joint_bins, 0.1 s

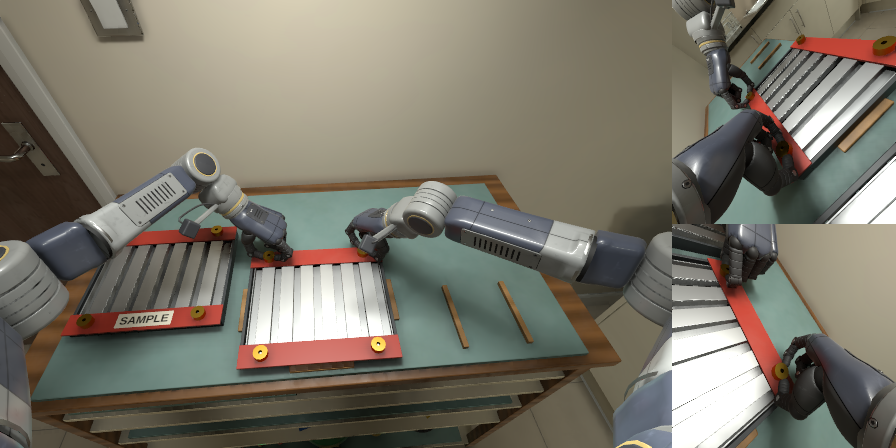R joints 42 76 -98 88 62 -46 23, 558 -109 896, 0 0 -100, 84 54 0, 7, tips 15 32 106, 22 63 108, 6 45 63, -10 43 56, -22 42 50. L joints 25 76 -88 49 116 -77 -87, 558 98 894, 0 -1 -100, 26 97 -1, 8, tips 20 -30 106, 19 -62 108, 6 -45 62, -10 -43 56, -22 -42 51. Torso joints 594. Base. Camera 115 -8 1456, 69 -5 -72, -8 -100 0

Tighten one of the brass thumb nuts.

128 128 128 128 128 128 128 0 128 128 128 128 128 128 128 128 128 128 128 128 128 128 128 111 130 130 104 126 106 96 0 128 128 128 128 128 128 128 128 128 128 128 128 128 128 128 128 128 128 128
